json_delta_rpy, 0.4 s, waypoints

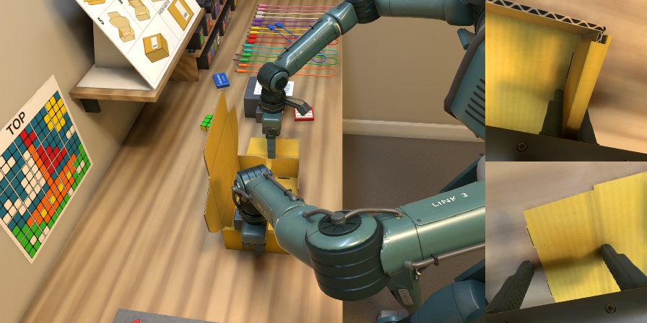R 494 -231 794, 0 3 -100, -2 100 3, 88. L 485 118 795, 1 -2 -100, -3 100 -2, 9. Base. Camera 379 624 1553, 17 -70 -69, -98 -18 -6

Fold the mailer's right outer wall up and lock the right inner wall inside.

{"right": {"position": {"x": 0.4, "y": 16.3, "z": -4.0}, "rotation": {"roll": 1.0, "pitch": -0.1, "yaw": 0.3}}, "left": {"position": {"x": 0.5, "y": -0.5, "z": -1.6}, "rotation": {"roll": -0.4, "pitch": 0.0, "yaw": -0.2}, "grip": 0.06}}
